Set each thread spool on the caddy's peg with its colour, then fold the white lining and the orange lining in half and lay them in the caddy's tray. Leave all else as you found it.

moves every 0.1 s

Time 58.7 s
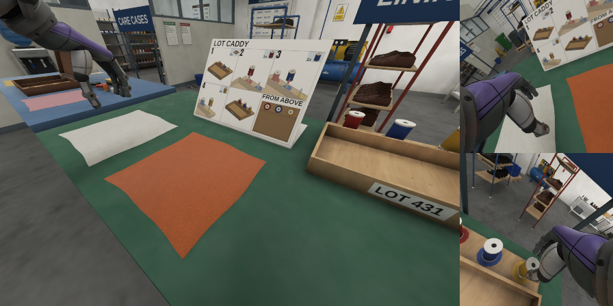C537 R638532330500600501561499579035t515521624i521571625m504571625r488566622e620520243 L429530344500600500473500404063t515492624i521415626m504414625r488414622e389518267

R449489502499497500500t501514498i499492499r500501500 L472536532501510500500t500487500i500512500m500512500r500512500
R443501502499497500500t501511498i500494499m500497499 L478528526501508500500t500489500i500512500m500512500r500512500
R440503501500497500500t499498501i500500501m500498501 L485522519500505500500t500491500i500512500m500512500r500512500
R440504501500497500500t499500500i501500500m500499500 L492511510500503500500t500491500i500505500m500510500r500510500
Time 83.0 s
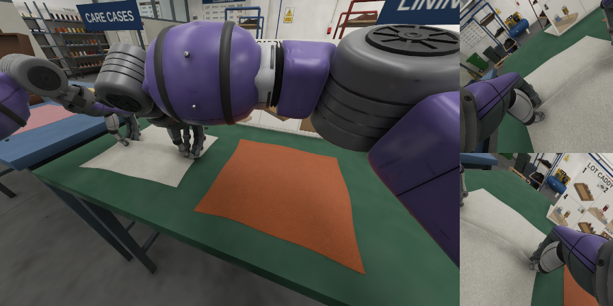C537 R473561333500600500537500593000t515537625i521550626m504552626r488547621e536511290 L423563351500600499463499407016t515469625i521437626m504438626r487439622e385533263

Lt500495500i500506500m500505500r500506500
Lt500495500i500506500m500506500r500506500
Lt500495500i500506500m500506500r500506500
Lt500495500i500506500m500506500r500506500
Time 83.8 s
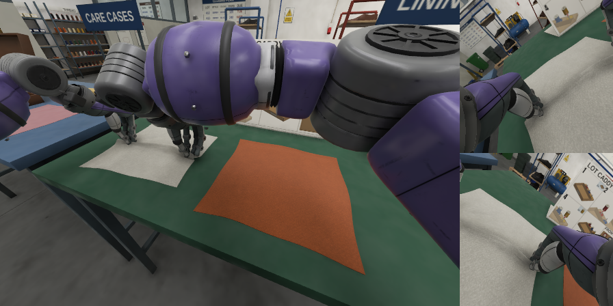C537 R473561333500600500537500593000t515537625i521550626m504552626r488547621e536511290 L423563351500600500462500407000t515461626i522448626m504450626r487453621e385533263

Lt500493498i499506498m500502499
Lt501486495i498509497m500503498
Lt502479492i498513495m501505497
Lt502478491i498514494m501506497
hold
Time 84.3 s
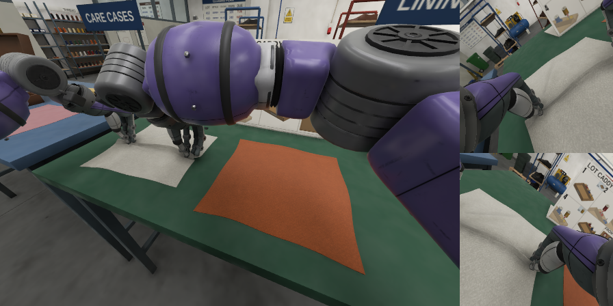C537 R473561333500600500537500593000t515537625i521550626m504552626r488547621e536511290 L423562351500600500463500407000t515459625i522450626m505453625r487453621e385533263

hold
Lt502479492
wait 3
R500494501 L501496500
R500486501 L501490500
R500481500 L501485500
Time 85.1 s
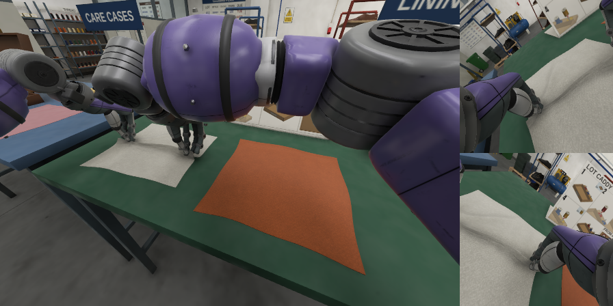C537 R473558334500600500537500593000t515537625i521550626m504552626r488547621e536509289 L423561351500600499462499407000t514455624i522451625m505453625r487453621e386532264

R500482500 L501484500i498512495
R500488500 L501484499
L501486499
L501492500
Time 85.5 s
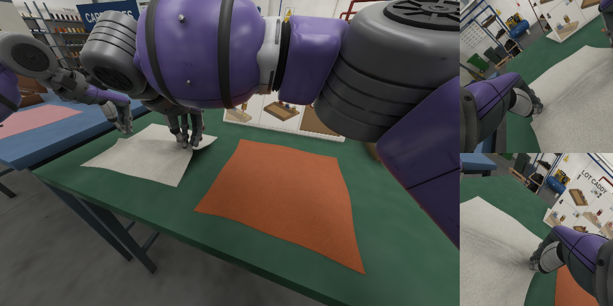C537 R473553334500600500537500593000t515537625i521550626m504552626r488547621e536507289 L424554351500600499462500407000t514455624i522450626m505453625r487453621e386530265

Lt501501500i499501499m499497500r500496500
L500500500
Lt501500500
Lt501498499
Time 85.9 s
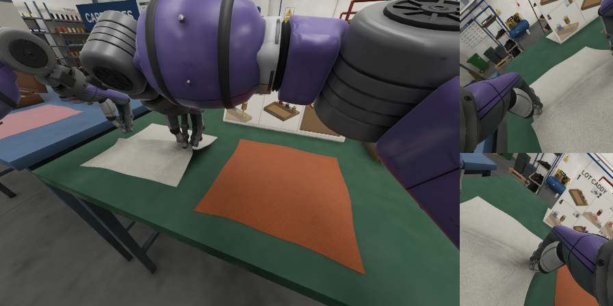C537 R473553334500600500537500593000t515537625i521550626m504552626r488547621e536507289 L424554351500600499462499407000t514457624i521448626m504451625r487450621e387530265

Lt501497499i500503499
hold
Lt501497499
hold
Lt501498499i500503499
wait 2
L498504503t500498499e499498498
L496507505501500500500t500503500i500498500m500496501r500496501
L496506504t500514501i501488501m499488502r500492500
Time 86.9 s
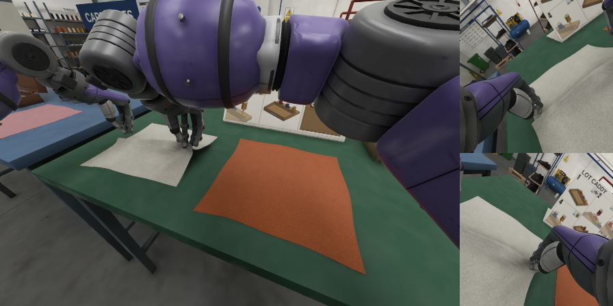C537 R473553333500600500537500593000t515537625i521550626m504552626r488547621e536507288 L423555352500600500463500407000t514457623i522447626m504449625r487447622e386529265

Lt500523501i501480501m499483502r500480501
Lt500521500i500481500m500481500r500485500
Li499488499
Lr500494499
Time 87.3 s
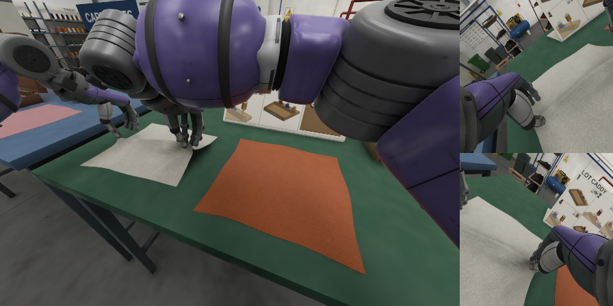C537 R473553333500600500537500593000t515537625i521550626m504552626r488547621e536507288 L423555352500600500462500407036t514479624i522427626m503429626r487431622e386530265

Lt501501500
Li499500500
L500501500
L500506500i499501500
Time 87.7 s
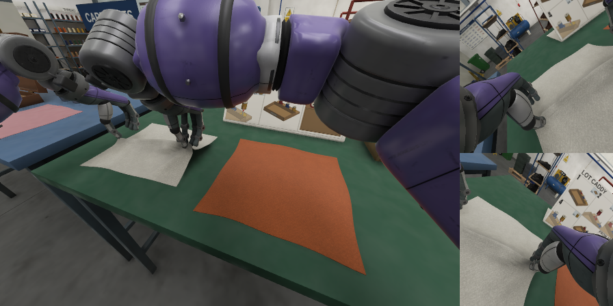C537 R473553333500600500537500593000t515537625i521550626m504552626r488547621e536507288 L423556352500600500462500407037t515479624i521427626m503427626r487427621e386530265

L500512500
L500516500
L500515500
L500510500
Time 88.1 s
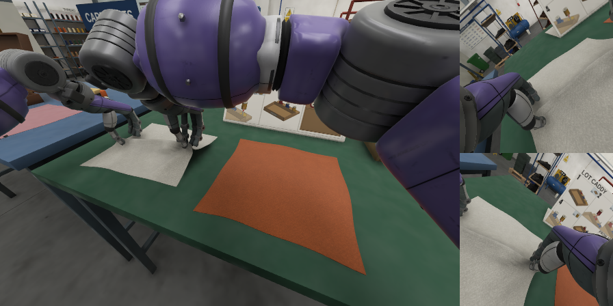C537 R473553333500600500537500593000t515537625i521550626m504552626r488547621e536507288 L423562352500600500462500407037t515479624i521427626m503427626r487427621e386532264

hold
hold
hold
L500502500
L500503500499500500500t500498501i500504500m501504500r500503500
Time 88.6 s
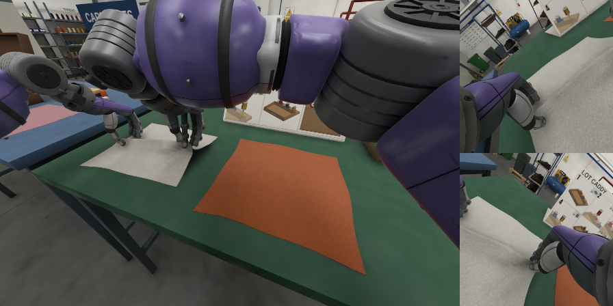C537 R473553333500600500537500593000t515537625i521550626m504552626r488547621e536507288 L423562352500600500462500407037t515479624i521427626m503427626r487427621e386532264

L500503500t500496501i500506500m501506500r500505500
Li500506500
Lt500494500i500506500m500506500r500505500
Lt500494500i500506500m500506500r500505500
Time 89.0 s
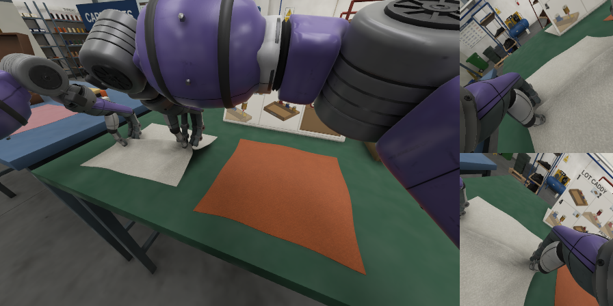C537 R473553333500600500537500593000t515537625i521550626m504552626r488547621e536507288 L423563352500600499462499407026t515475625i521434626m504434626r487432621e386532264

Lt500494500i500506500m500506500r500505500
Lt500494500i500506500m500506500r500505500
Lt500494500i500506500m500506500r500505500
Lt500494500i500506500m500506500r500505500
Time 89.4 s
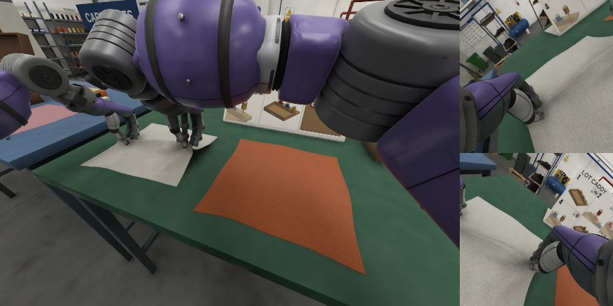C537 R473553333500600500537500593000t515537625i521550626m504552626r488547621e536507288 L423563352500600499462499407012t515468625i521441626m504441626r487438621e386532264

Lt500494499i500506499m500506499r500505500
Lt500494499i500507499m500506499r500505500
Lt500494500i500506500m500506500r500505500
Lr500505500
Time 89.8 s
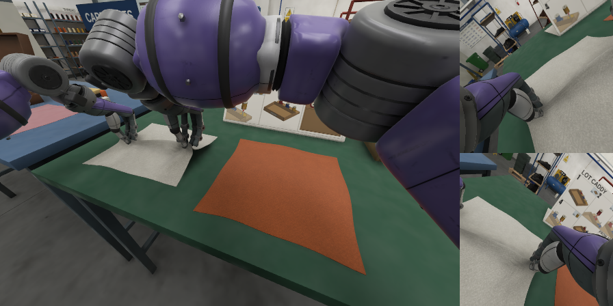C537 R473553333500600500537500593000t515537625i521550626m504552626r488547621e536507288 L423563352500600499462499407000t515463625i521447626m504448625r487445622e386532264

Lt500494500i500506499m500505500r500505500
Lt500491499m500505499r500505500
Lt500491497m500503498r500506500
Lt501483495i499509497m500505497
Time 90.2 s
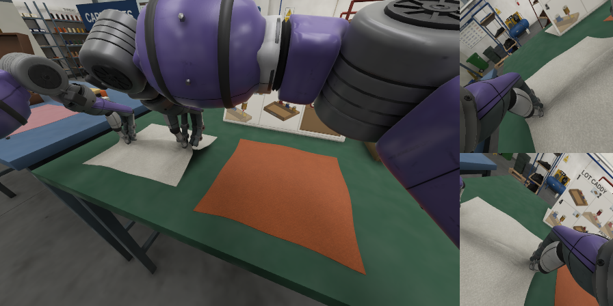C537 R473553333500600500537500593000t515537625i521550626m504552626r488547621e536507289 L423562352500600499463500407000t515462626i521449626m504450627r487452622e386532264

Lt502477491i498513495m500508496
Lt502476491i498513495
hold
L500501500
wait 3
L500494500
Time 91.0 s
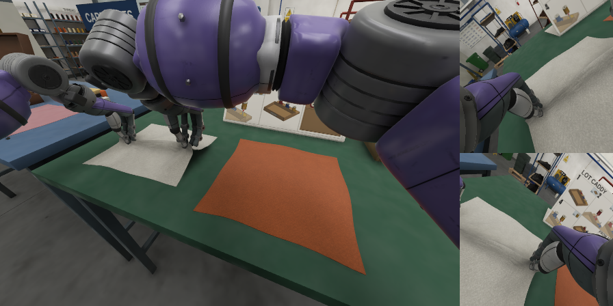C537 R473553333500600500537500593000t515537625i521550626m504552626r488547621e536507289 L423563352500600499462499407000t514462626i520448626m503451626r487453622e386532264

L500488500
L500483500
L500482500
L500482500
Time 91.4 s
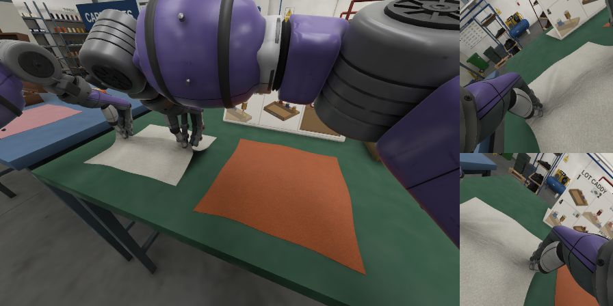C537 R473553333500600500537500593000t515537625i521550626m504552626r488547621e536507288 L423558352500600499463499407000t514462626i520448626m503451626r487453622e386530265

L500485500
L500490500
hold
hold
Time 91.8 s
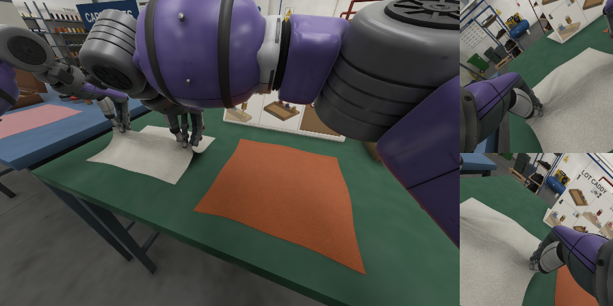C537 R473553333500600500537500593000t515537625i521550626m504552626r488547621e536507288 L423553352500600499462499407000t514462626i520448626m503451626r487453622e387529266

hold
R500488499 L500488500501500500500
R500475499501501500500 L500476501
R499465499 L501466501502500500500
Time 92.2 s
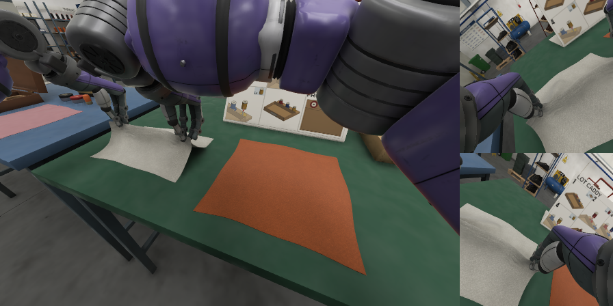C537 R473546333500600501538499592000t515537625i521550626m504552626r488547621e536504288 L423546352500600500462501407000t514462626i520448626m503451626r487453622e388528267

R499464499501500499500 L501465500502500500500e505485506
R500462499502500499500 L501463500502500499500
R501461498502500499500 L503463500502500499500
R507463499502500499500 L510466500502500500500
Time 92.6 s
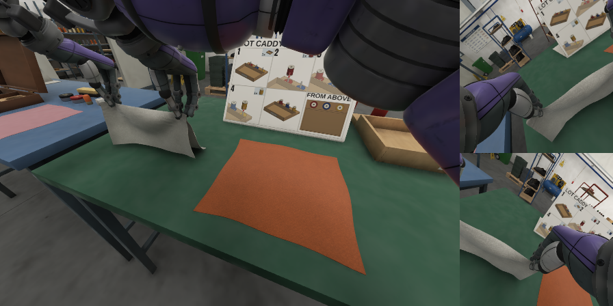C537 R473531333501600503538497592000t515537625i521550626m504552626r488547621e534497284 L424531353501600503463504407000t514462626i520448626m503451626r487453622e390522269

R516468501502499499500 L517470500502499500500
R530475504502498500500 L526476499502498500500
R539484504501496500500 L533482499501497499500
R544490505501495500500 L539488499501496500500
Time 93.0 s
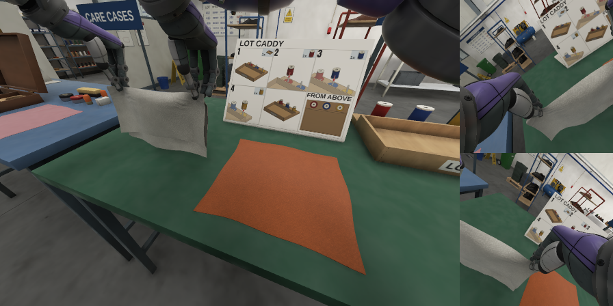C537 R486521334502600506534494594000t515537625i521550626m504552626r488547621e544492283 L435522352502600506466506406000t514462626i520448626m503451626r487453622e394518274

R545493505501496499500 L543491498501496500500e514490512
R544495505500496499500 L543494497501496500500e513490510
R544494505500496500500 L543494497501496499500
R544494505501496500500 L543494498501496499500
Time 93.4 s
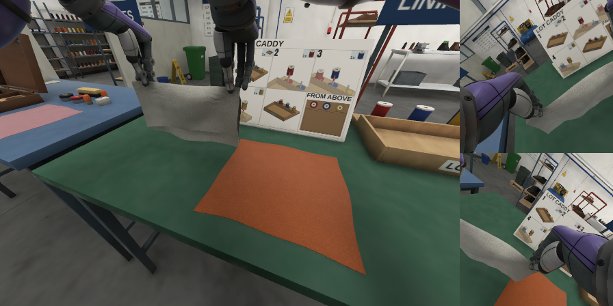C537 R504519336501600507529493596000t515537625i521550626m504552626r488547621e562492282 L453519351502600507471507404000t514462626i520448626m503451626r487453622e400514279

R545494506501496500500 L543494498501496499500
R545494506501496499500 L544494498501496500500
R546494505500496499500 L544494498501496500500
R545495505500496500500 L542494498501496500500e526488513
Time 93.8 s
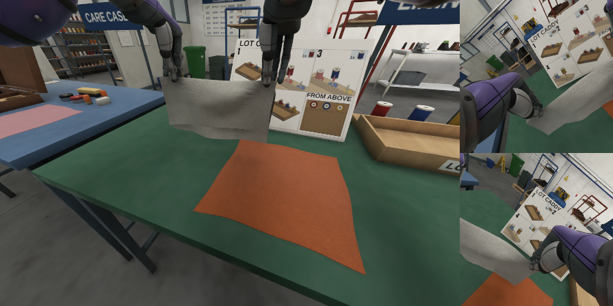C537 R523516339502600508523492597000t515537625i521550626m504552626r488547621e578495278 L471517351501600509477509403000t514462626i520448626m503451626r487453622e410511285

R543495505501496500500 L540494498501496499500e527487512
R537495504 L535495498501496499500e524487509
R527496503501498500500 L527497498e519492507
R515498502 L515498499501499500500
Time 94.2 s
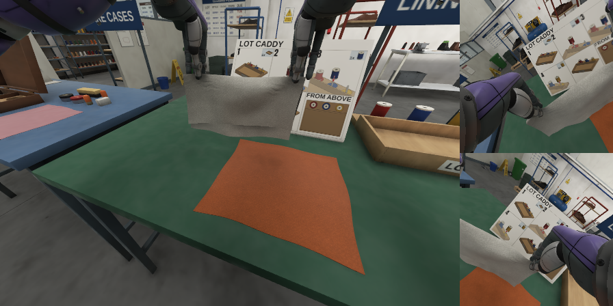C537 R537515341501600510519490598000t515537625i521550626m504552626r488547621e589498273 L484515350502600510481510402000t514462626i520448626m503451626r487453622e420506289

hold
hold
R499499500500500499500
hold
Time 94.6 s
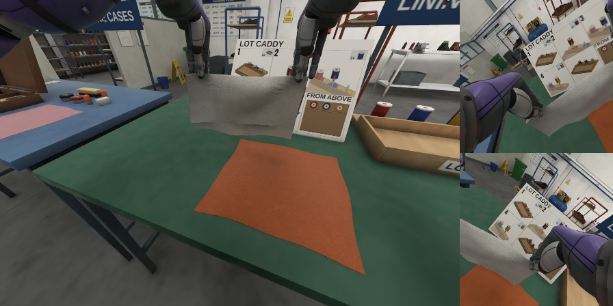C537 R537515341502600510519490598000t515537625i521550626m504552626r488547621e590498272 L485515350501599510482510402000t514462626i520448626m503451626r487453622e421506290

hold
hold
hold
B501497496
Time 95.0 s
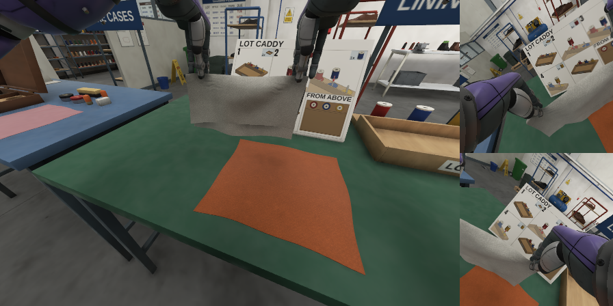C537 R537515341502600510519490598000t515537625i521550626m504552626r488547621e590498272 L485515350502599510482510402000t514462626i520448626m503451626r487453622e421506290

B501491489
B502485479
B503478470
B505473464
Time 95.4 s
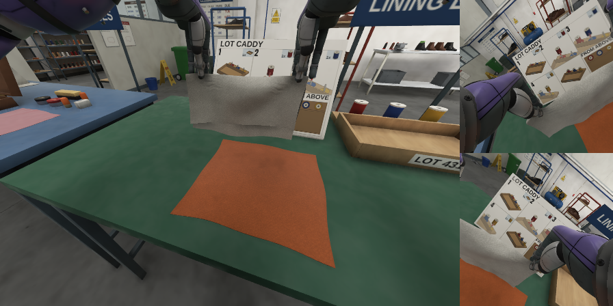C537 R537515341502600510519490598000t515537625i521550626m504552626r488547621e590498272 L485515350502599510481511402000t514462626i520448626m503451626r487453622e421506290

B505469458
R501501500 B505466454
R500500499 B505464450
B505463450
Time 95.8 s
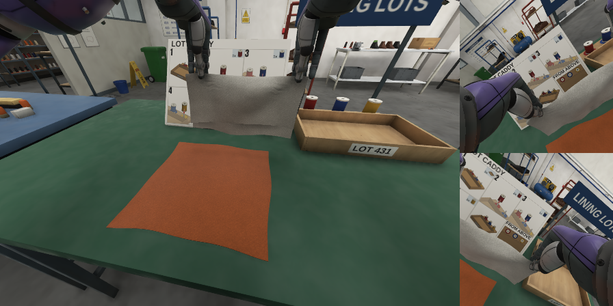C537 R537515341502600510519490598000t515537625i521550626m504552626r488547621e587498274 L485515350501599510482510402000t514462626i520448626m503451626r487453622e417506288

B505463449
B505465453
B505469458
B504474464
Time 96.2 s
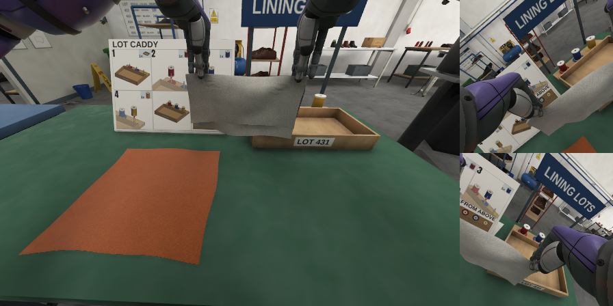C537 R537515341502600510519490598000t515537625i521550626m504552626r488547621e590498272 L485515350501599510482510402000t514462626i520448626m503451626r487453622e421506290

B503479470
B502485479
B501491488
hold
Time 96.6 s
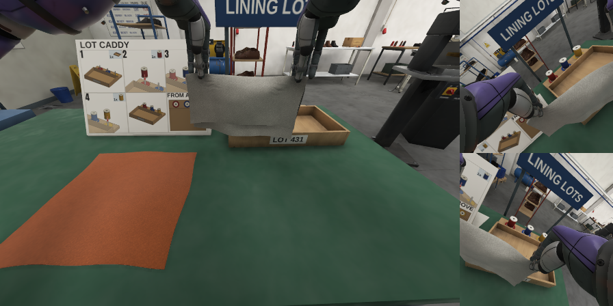C537 R537515341502600510519490598000t515537625i521550626m504552626r488547621e590498272 L485515350501599510482510402000t514462626i520448626m503451626r487453622e421506290

hold
hold
hold
hold
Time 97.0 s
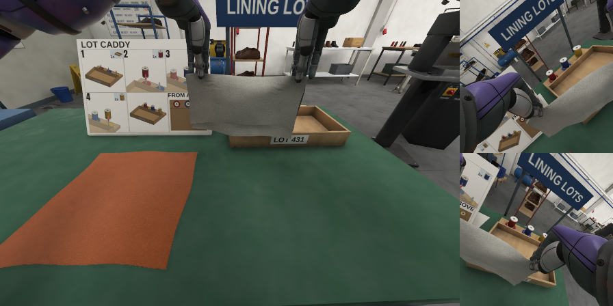C537 R537515340502600510519490598000t515537625i521550626m504552626r488547621e590498272 L485515350501599510482510402000t514462626i520448626m503451626r487453622e421506290

hold
hold
hold
hold
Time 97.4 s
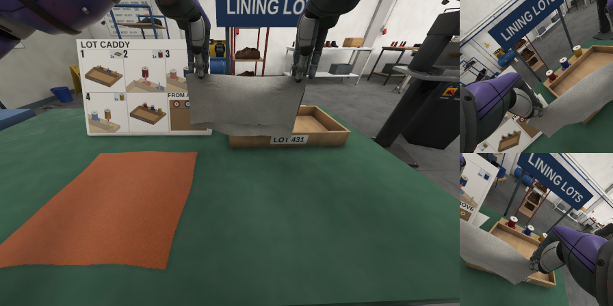C537 R537515340502600510519490598000t515537625i521550626m504552626r488547621e590498272 L485515350502599510482510402000t514462626i520448626m503451626r487453622e421506290

hold
hold
R512494498501496500500 L510495492501497500500
R526488497502492500500e520512491 L522489484502493500500
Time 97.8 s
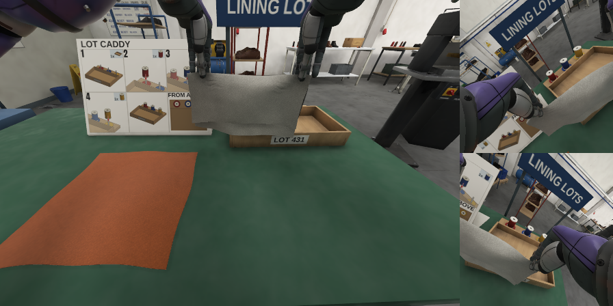C537 R540513340502599511515489598000t515537625i521550626m504552626r488547621e592498271 L487514348501599511484511402000t514462626i520448626m503451626r487453622e422505290

R540484498503488500500e528518486 L535484479502489500500
R546487503503486500500e528516483 L542485481502487500500
R546493513503488500500 L544491493502488500500
R541501522502493500500 L543499506502492500500
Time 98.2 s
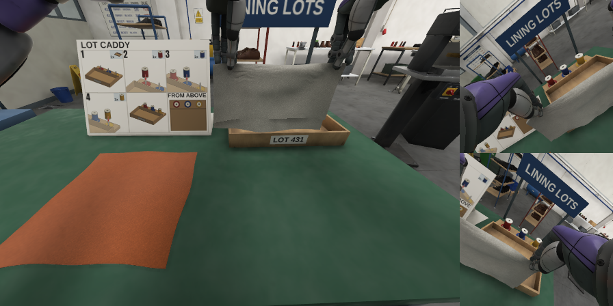C537 R558509343499599515498485599000t515537625i521550626m504552626r488547621e602504266 L504509343499599514501514401000t514462626i520448626m503451626r487453622e436498292

R534509530 L537508521
R527515533 L529515530
R521520530 L521520530
R518524523 L518523524
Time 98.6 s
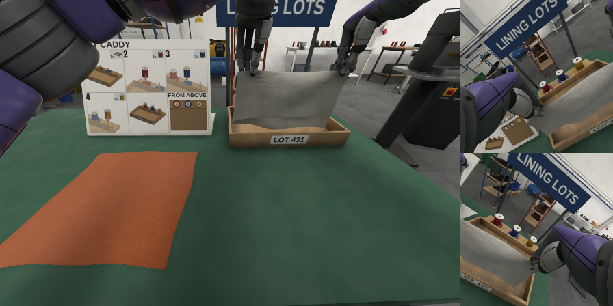C537 R568514354499599515497485599000t515537625i521550626m504552626r488547621e602508268 L515514353499599514502514401000t514462626i520448626m503451626r487453622e451499294

R512526510 L512526511e507511505
R507527500 L506528500e497511505
R502528498 L500529498e490513505
R501529503 L499530503e492514505
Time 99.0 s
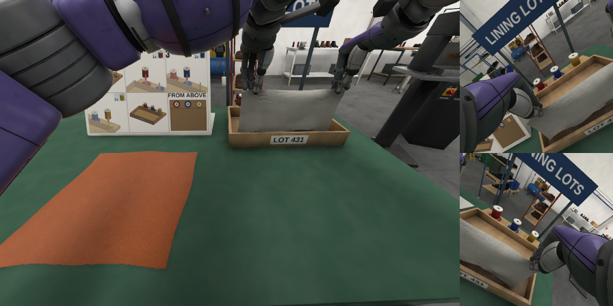C537 R571527357500599515497485599000t515537625i521550626m504552626r488547621e605514266 L518527355499599515502515401000t514462626i520448626m503451626r487453622e452504296

R500529512 L499529512
R500527520e496506506 L499526520
R499526524 L499525525
R500525525 L499526525500499499500
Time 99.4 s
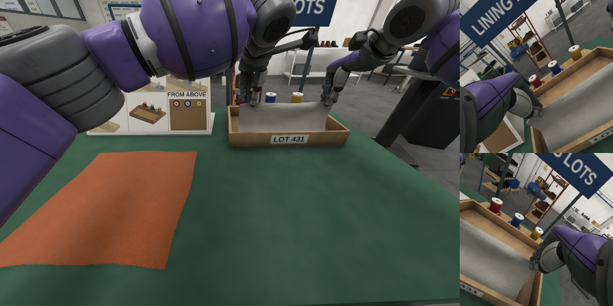C537 R571538365499599515497485599000t515537625i521550626m504552626r488547621e604517268 L517537363499599515502515401000t514462626i520448626m503451626r487453622e452510298

R500524524501500500500 L499524524501499499500
R500524523502500500500 L499525523502500500500
R500525522502500500500 L499525522
R500524522502500500500 L499524522503500500500
